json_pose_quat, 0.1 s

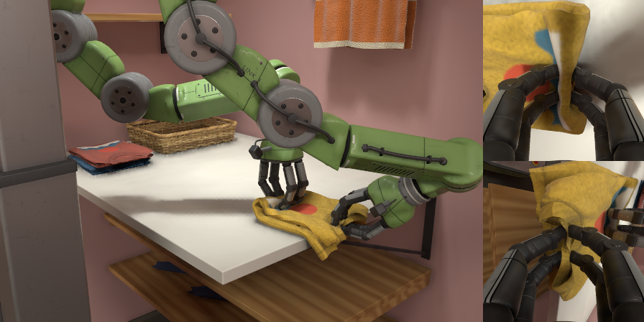R 407 -279 809, -13 78 -61, -10 61 79, 0, tips 18 -2 147, 18 11 147, -18 12 148, -18 -5 147. L 386 -135 825, 0 -9 -100, -5 99 -9, 2, tips 18 8 146, 18 -9 146, -18 -9 145, -18 10 147. Base. Camera -351 -797 1193, 66 70 -27, 73 -68 -1
{"right": {"position": [0.407, -0.279, 0.809], "rotation": [0.037, 0.076, -0.895, -0.438], "gripper": 0.000, "thumb": [0.018, -0.002, 0.147], "index": [0.018, 0.011, 0.147], "middle": [-0.018, 0.012, 0.148], "ring": [-0.018, -0.005, 0.147]}, "left": {"position": [0.386, -0.135, 0.825], "rotation": [0.000, -0.024, 0.999, -0.045], "gripper": 0.002, "thumb": [0.018, 0.008, 0.146], "index": [0.018, -0.009, 0.146], "middle": [-0.018, -0.009, 0.145], "ring": [-0.018, 0.010, 0.147]}, "base": [0.000, 0.000, 0.000]}

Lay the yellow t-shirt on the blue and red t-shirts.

{"right": {"position": [0.407, -0.279, 0.808], "rotation": [0.038, 0.076, -0.895, -0.437], "gripper": 0.010, "thumb": [0.018, -0.025, 0.147], "index": [0.018, 0.024, 0.145], "middle": [-0.018, 0.025, 0.146], "ring": [-0.018, -0.024, 0.146]}, "left": {"position": [0.387, -0.135, 0.825], "rotation": [0.000, -0.023, 0.999, -0.045], "gripper": 0.000, "thumb": [0.018, -0.016, 0.132], "index": [0.018, 0.024, 0.126], "middle": [-0.018, 0.024, 0.125], "ring": [-0.018, -0.025, 0.125]}}
